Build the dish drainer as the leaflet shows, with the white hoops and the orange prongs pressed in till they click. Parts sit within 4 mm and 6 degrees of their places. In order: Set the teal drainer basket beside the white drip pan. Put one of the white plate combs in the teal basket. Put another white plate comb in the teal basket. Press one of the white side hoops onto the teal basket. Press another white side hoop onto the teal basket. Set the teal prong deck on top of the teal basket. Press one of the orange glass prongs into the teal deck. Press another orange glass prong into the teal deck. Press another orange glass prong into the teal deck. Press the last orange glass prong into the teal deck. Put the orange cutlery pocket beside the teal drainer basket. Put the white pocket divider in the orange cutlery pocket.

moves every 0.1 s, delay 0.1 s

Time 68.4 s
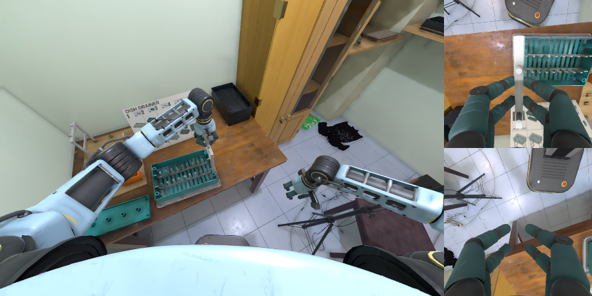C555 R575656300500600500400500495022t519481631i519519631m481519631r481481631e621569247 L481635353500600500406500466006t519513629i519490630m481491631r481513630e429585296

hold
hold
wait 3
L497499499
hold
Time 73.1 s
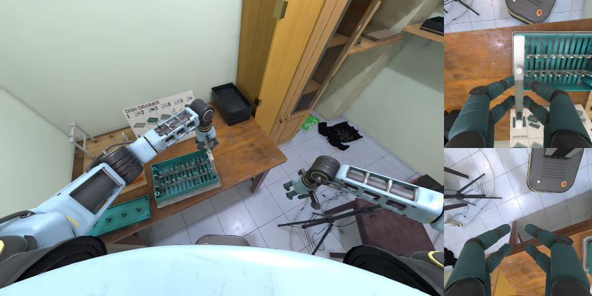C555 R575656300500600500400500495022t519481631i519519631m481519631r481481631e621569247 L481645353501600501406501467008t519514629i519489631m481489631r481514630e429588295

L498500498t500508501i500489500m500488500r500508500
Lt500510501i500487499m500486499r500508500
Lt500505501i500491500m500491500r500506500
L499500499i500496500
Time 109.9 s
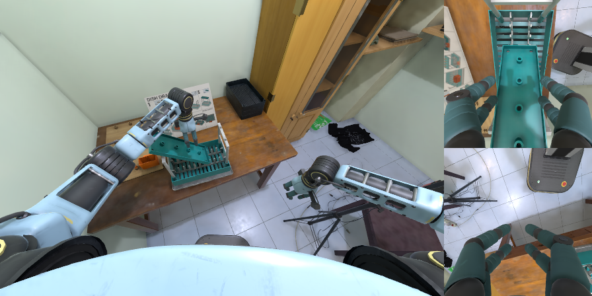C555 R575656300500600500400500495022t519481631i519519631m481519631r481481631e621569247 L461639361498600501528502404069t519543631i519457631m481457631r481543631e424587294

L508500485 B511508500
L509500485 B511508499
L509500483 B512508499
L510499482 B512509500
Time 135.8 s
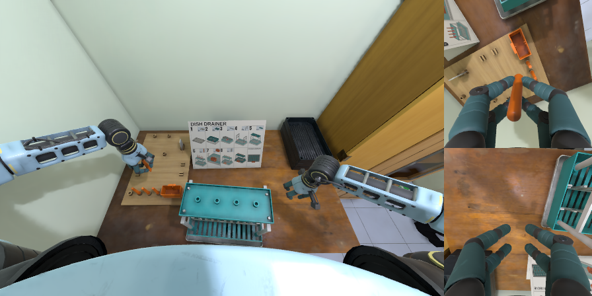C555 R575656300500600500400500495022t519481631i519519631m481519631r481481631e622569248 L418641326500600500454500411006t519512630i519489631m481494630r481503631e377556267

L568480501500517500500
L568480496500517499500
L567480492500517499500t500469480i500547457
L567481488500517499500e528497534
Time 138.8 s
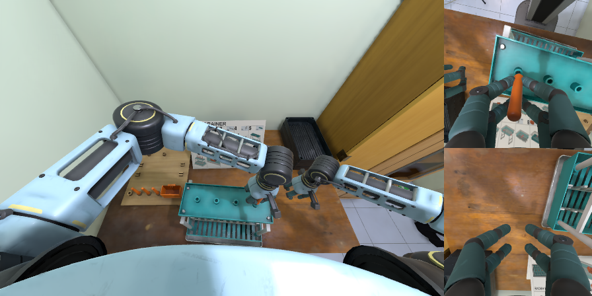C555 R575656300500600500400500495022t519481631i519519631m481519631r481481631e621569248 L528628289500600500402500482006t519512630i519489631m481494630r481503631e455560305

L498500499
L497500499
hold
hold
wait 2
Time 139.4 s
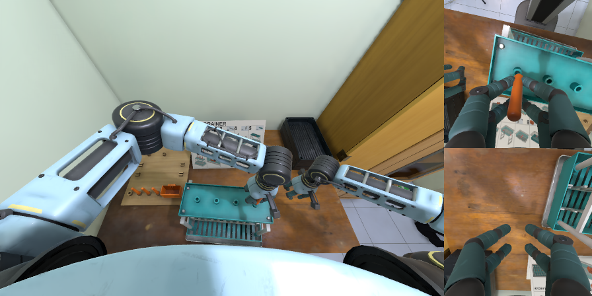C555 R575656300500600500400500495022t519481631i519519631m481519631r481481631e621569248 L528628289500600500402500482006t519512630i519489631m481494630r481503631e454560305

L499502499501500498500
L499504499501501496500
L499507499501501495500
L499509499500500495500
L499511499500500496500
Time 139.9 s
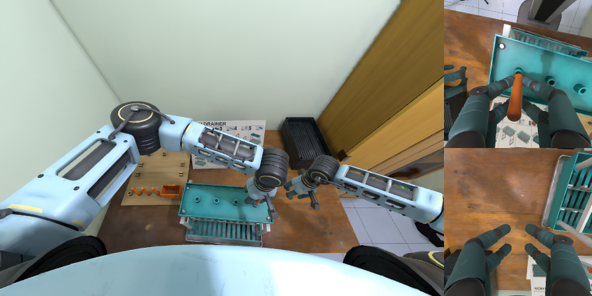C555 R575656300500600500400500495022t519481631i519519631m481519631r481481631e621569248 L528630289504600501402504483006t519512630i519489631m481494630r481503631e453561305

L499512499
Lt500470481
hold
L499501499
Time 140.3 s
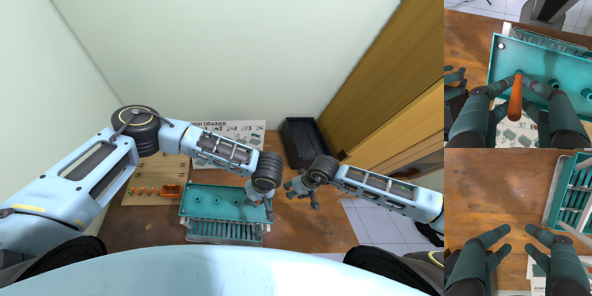C555 R575656300500600500400500495022t519481631i519519631m481519631r481481631e621569248 L528633289506600501402506483006t519512630i519489631m481494630r481503631e451563305

hold
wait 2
L499502499t500469480i500548452m500543456r500456454
L499504499t500468480r500456453
L499506499
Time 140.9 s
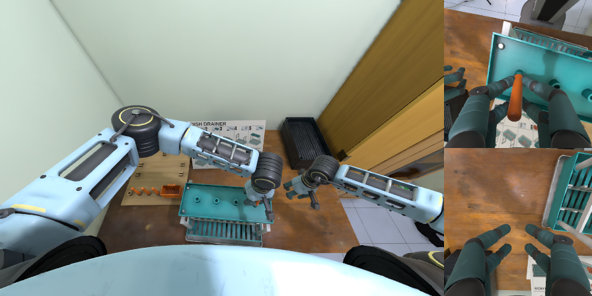C555 R575656300500600500400500495022t519481631i519519631m481519631r481481631e621569248 L528634289506600501402506483006t519512630i519489631m481494630r481503631e451563305

L499507499
L499508499
L499510499
L499512500
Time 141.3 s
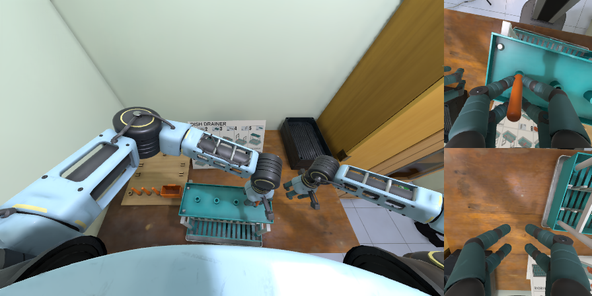C555 R575656300500600500400500495022t519481631i519519631m481519631r481481631e621570248 L528635289507600500402506483006t519512630i519489631m481494630r481503631e452564305

L498513500t500467477i500547456
L498514500
L499514500
hold
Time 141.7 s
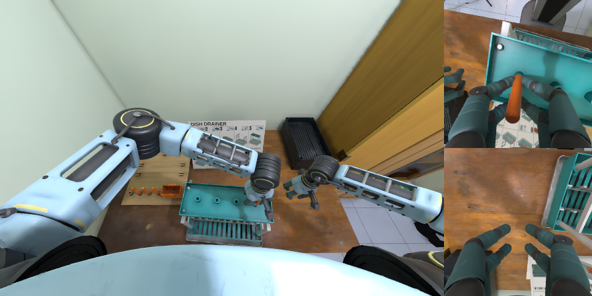C555 R575656300500600500400500495022t519481631i519519631m481519631r481481631e622570249 L529635289507600499402507483006t518511629i519489631m481494630r481503631e452565305

L499512500
L499509500
L499505500
L499502500
L499498500
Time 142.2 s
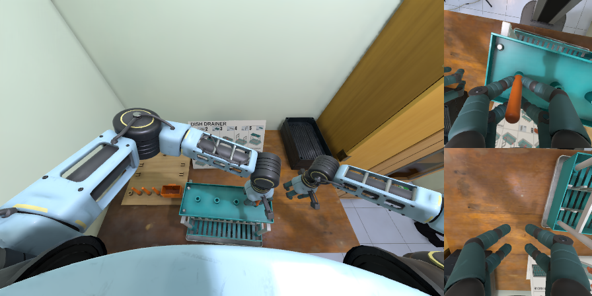C555 R575656300500600500400500495022t519481631i519519631m481519631r481481631e621570248 L529635289507600499402507483006t518511628i519489631m481494630r481503631e452565305

L499497500
L499495500
Le502493501
hold
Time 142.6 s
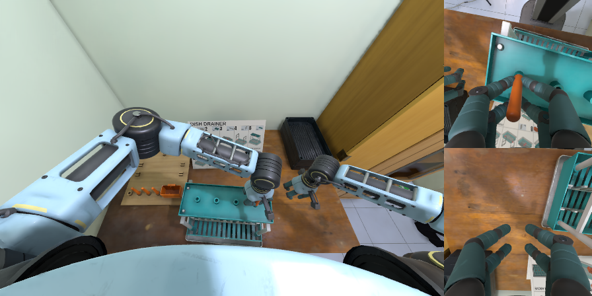C555 R575656300500600500400500495022t519481631i519519631m481519631r481481631e621569248 L528635289506600500402506483006t519511629i519489631m481494630r481503631e451564305

hold
hold
hold
L499501499t500482491i500530483m500527482r500472481
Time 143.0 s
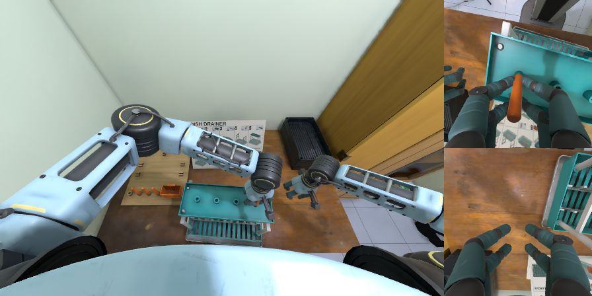C555 R575656300500600500400500495022t519481631i519519631m481519631r481481631e621569248 L528634289506600501402506483006t519511629i519489631m481494630r481503631e452563305

L499502499t500499500i500499500m500499500r500499500
L499503499t500502500i500498500m500498500r500502500
Lt500504500i500496500m500496500r500504500
Lt500511500i500491499m500487499r500515499
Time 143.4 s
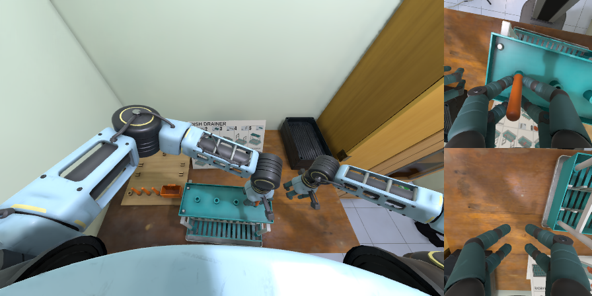C555 R575656300500600500400500495022t519481631i519519631m481519631r481481631e621569248 L528635289506600501402506483012t519514629i519486631m481491631r481506631e452563305

Lt500516501i500487499m500485500r500518500
Lt500510501i500491500m500487500r500516500
Lt500502501i500496500r500509500
hold
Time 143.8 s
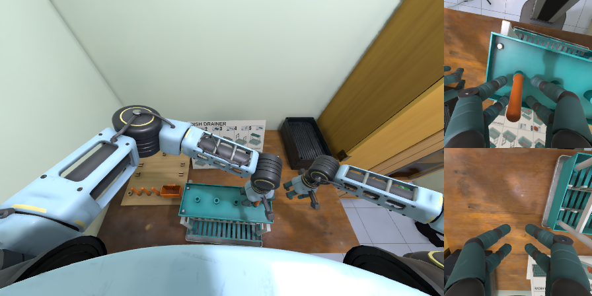C555 R575656300500600500400500495022t519481631i519519631m481519631r481481631e621569248 L528635289506600501402506483036t519527630i519475631m481477631r481522631e452563305

hold
L498491499t500503500i500496500m500495500r500505500
L498480499
L499463499
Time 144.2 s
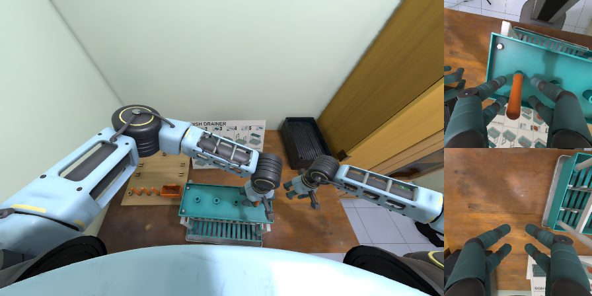C555 R575656300500600500400500495022t519481631i519519631m481519631r481481631e621569248 L528633289506600501402506483037t519527631i519473631m481474631r481527631e452563305

L499451499
L499445499
L497445499
L493452500500498500500
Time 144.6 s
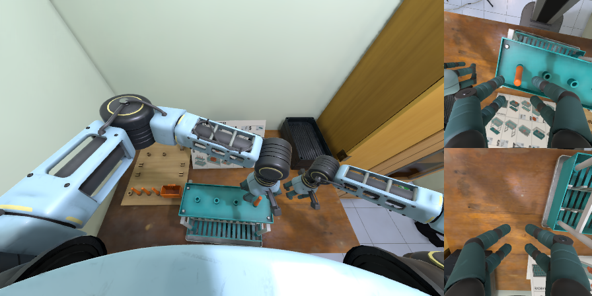C555 R575656300500600500400500495022t519481631i519519631m481519631r481481631e621569248 L528618289507600501402507483041t519529631i519471631m481471631r481529631e450557306

L485463503500496501500
L472478508500494501500
L460491512500492501500e461492503
L448504516500490501500
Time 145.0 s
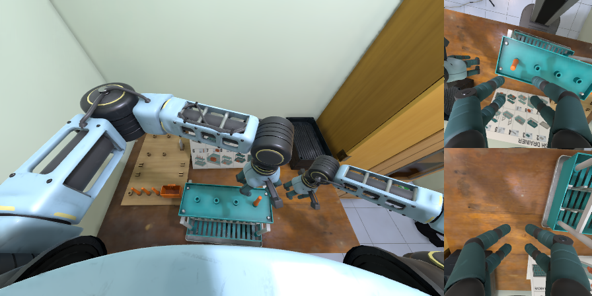C555 R575656300500600500400500495022t519481631i519519631m481519631r481481631e621569248 L522606291506600501403506478041t519529631i519471631m481471631r481529631e446551307

L441514518500488501500
L438520519500487501500
L437524518500485501500
L437525518499484501500
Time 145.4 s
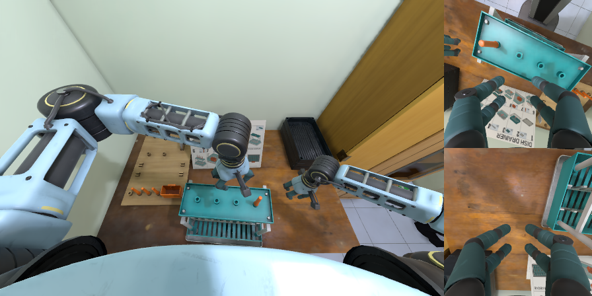C555 R575656300500600500400500495022t519481631i519519631m481519631r481481631e621569248 L504611297506600502406506465041t519529631i519471631m481471631r481529631e428552307

L437526517499484501500
L437526517499483501500e444505473
L436526516500483502500
L436525515500482502500
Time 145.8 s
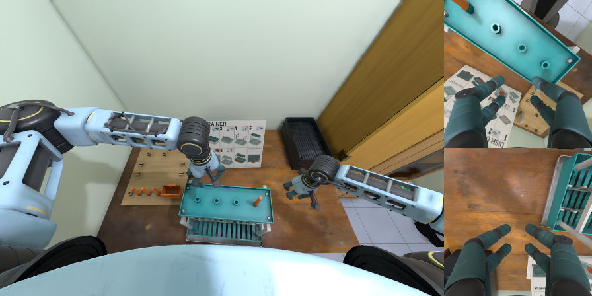C555 R575656300500600500400500495022t519481631i519519631m481519631r481481631e621569248 L483619304505600502415505448041t519529631i519471631m481471631r481529631e407555299

L436524514500482502500
L436524513500481501500
L435524512500481501500
L435524511499481501500
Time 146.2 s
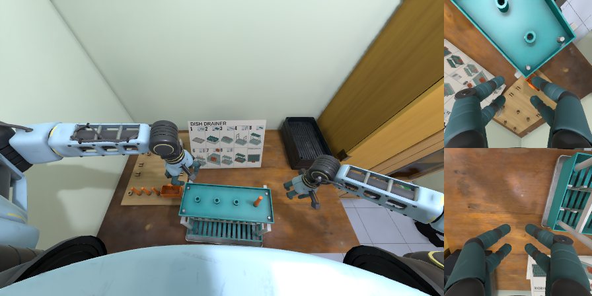C555 R575656300500600500400500495022t519481631i519519631m481519631r481481631e622569248 L462627309504600502427504431041t519529631i519471631m481471631r481529631e391556287

L435524510499481501500
L435523509499481501500e476498461
L434523508500481502500e480495464
L434522506500481502500
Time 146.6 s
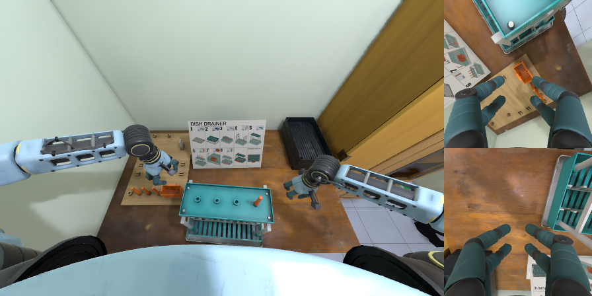C555 R575656300500600500400500495022t519481631i519519631m481519631r481481631e622569248 L441636313503600502444503417041t519529631i519471631m481471631r481529631e380557273

L434522504500482501500
L434522503499482501500
L434522501499483501500
L434523501500483501500
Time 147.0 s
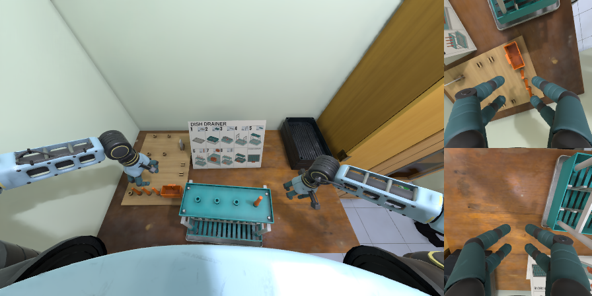C555 R575656300500600500400500495022t519481631i519519631m481519631r481481631e622569248 L419644315502600501463502407041t519529631i519471631m481471631r481529631e375556262

L436525500500484501500
L437529500500484501500
L440534500500485501500
L445540500500486501500
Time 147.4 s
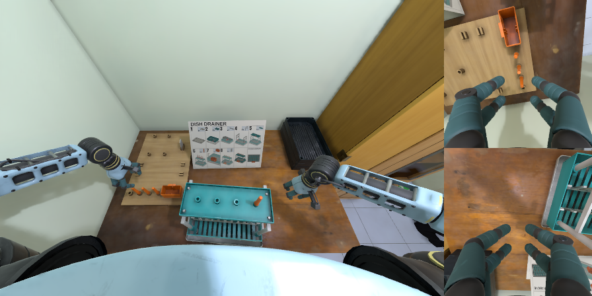C555 R575656300500600500400500495022t519481631i519519631m481519631r481481631e622569248 L397653316501600501481501402041t519529631i519471631m481471631r481529631e373556256

L452546500500487501500
L464549500500489501500
L476549499500491501500e512519526
L488543499500494501500
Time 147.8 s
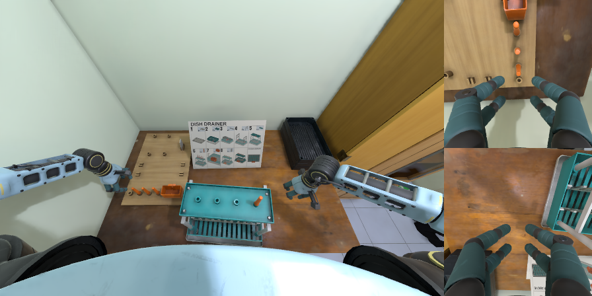C555 R575656300500600500400500495022t519481631i519519631m481519631r481481631e622569248 L382668316501600500496500400041t519529631i519471631m481471631r481529631e374560259

L496533500
L500520500
hold
L501502499501500500500
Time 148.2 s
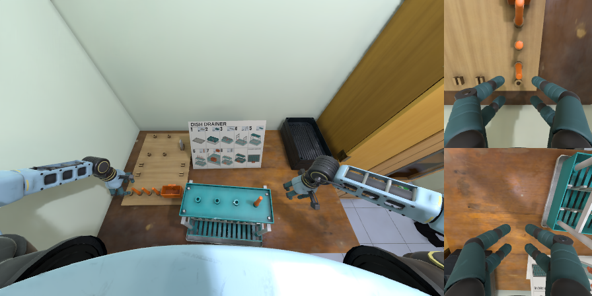C555 R575656300500600500400500495022t519481631i519519631m481519631r481481631e622570248 L379679316500600500500500400041t519529631i519471631m481471631r481529631e378566266

L501500499
hold
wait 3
L502499499
hold
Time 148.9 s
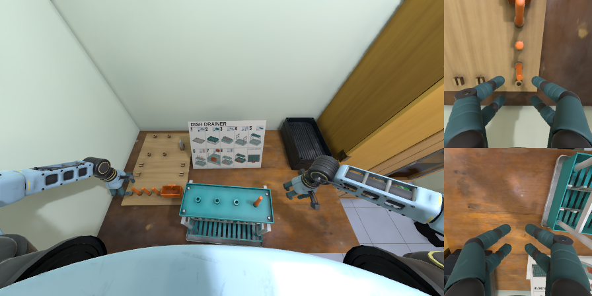C555 R575656300500600500400500495022t519481631i519519631m481519631r481481631e622570248 L380679316500600500500500400041t519529631i519471631m481471631r481529631e378566266

hold
hold
L500508499t500496500i500505500m500504500r500495500
L500518499
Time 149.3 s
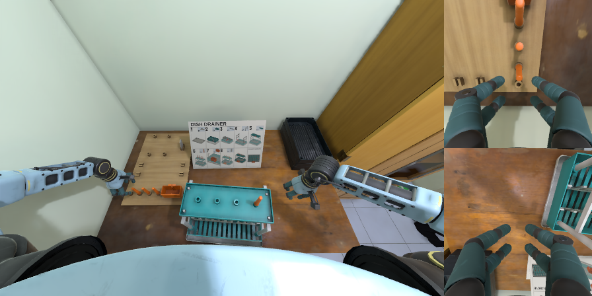C555 R575656300500600500400500495022t519481631i519519631m481519631r481481631e622570248 L380679316500600500500500400041t519529631i519471631m481471631r481529631e378566266

L500529498t500496500i500505500m500504500r500495500
L500534498500499501500t500496500i500505500m500504500r500495500
L500535498t500496500i500505500m500504500r500495500
L500532498t500496500i500505500m500504500r500495500
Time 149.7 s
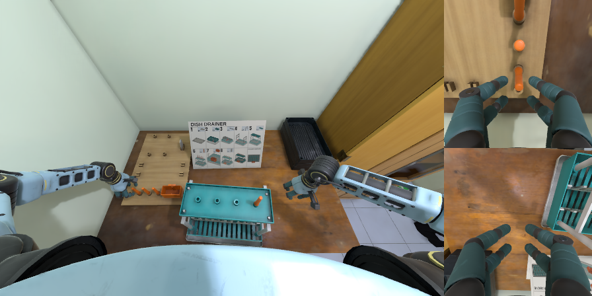C555 R575656300500600500400500495022t519481631i519519631m481519631r481481631e622570248 L380689316500600500500500400029t519523631i519478631m481476631r481523631e382571269

L500525499t500496500i500505500m500504500r500495500
L500517499t500496500i500505500m500504500r500495500
L500509499t500496500i500505500m500504500r500495500
Lt500496500i500505500m500504500r500495500
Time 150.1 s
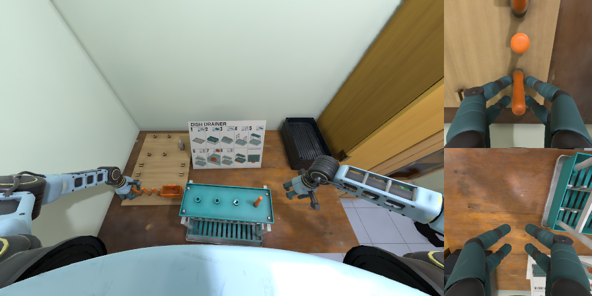C555 R575656300500600500400500495022t519481631i519519631m481519631r481481631e622570248 L380697315500600500501500400019t519518631i519483631m481481631r481517631e387579272

Lt500496500i500505500m500504500r500495500
Lt500496500i500505500m500504500r500495500
Lt500501500i500499500m500504500r500495500
Li500499500m500504501r500495500
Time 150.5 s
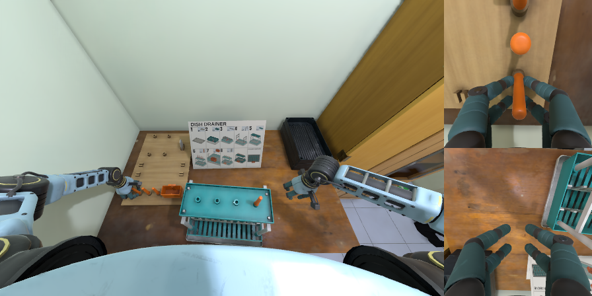C555 R575656300500600500400500495022t519481631i519519631m481519631r481481631e622570248 L380698315500600500501500400012t519515631i519487631m481485631r481511631e387580272

Lm500504501r500495500
Lm500504500r500495500
L500498499m500506500
L500496499m500506500
